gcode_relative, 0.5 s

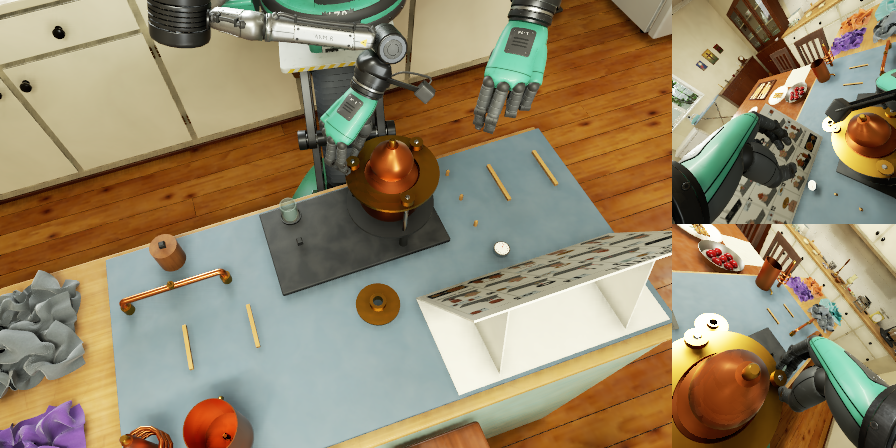R 418 -11 191, 1 -1 -100, 60 -80 2, 17, tips 5 31 122, 24 65 126, 6 60 123, -9 40 57, -22 41 52. L 479 202 342, 13 -6 -99, -87 47 -14, 27, tips 15 -26 124, 23 -67 125, 7 -68 125, -10 -40 66, -21 -39 59. Base. Camera 999 -46 929, -52 -1 -85, 9 99 -7

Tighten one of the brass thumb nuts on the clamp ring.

T1 G91 G1 X0.0 Y0.0 Z0.0 A0.0 B0.0 C0.0 S30.8
T1 M100 (thumb) 8.2 -6.8 1.9
T1 M100 (index) -0.2 3.9 0.0
T1 M100 (middle) 0.0 9.3 1.5
T1 M100 (ring) -0.1 -1.4 5.9
T1 M100 (little) 0.2 -2.6 6.6
